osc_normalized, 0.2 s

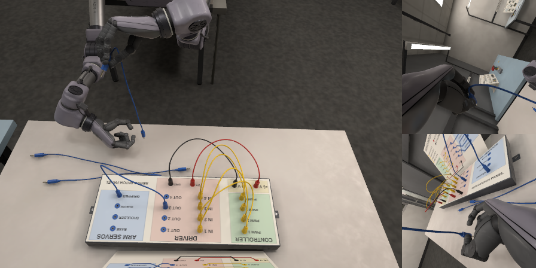R 635 -17 82, -38 91 -16, 84 27 -46, 9, tips 15 29 108, 22 64 110, 5 43 74, -11 40 66, -27 37 59. L 688 -16 427, 52 -52 -68, 15 84 -52, 3, tips 15 -38 124, 21 -59 126, 5 -53 125, -11 -50 122, -29 -52 110. Base. Camera 1213 189 839, -61 2 -79, -1 100 4

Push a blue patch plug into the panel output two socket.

[0.035, -0.088, 0.016, 0.000, 0.000, 0.000, 0.81, 0.000, 0.000, 0.000, 0.000, 0.000, 0.000, 0.000, 0.000, 0.000, 0.000, 0.000, 0.000, 0.000, 0.000, 0.000, 0.000, 0.000, -0.050, 0.000, 0.000, 0.000, 1.00, 0.000, 0.000, 0.000, 0.000, 0.000, 0.000, 0.000, 0.000, 0.000, 0.000, 0.000, 0.000, 0.000, 0.000, 0.000, 0.000, 0.000, 0.000]
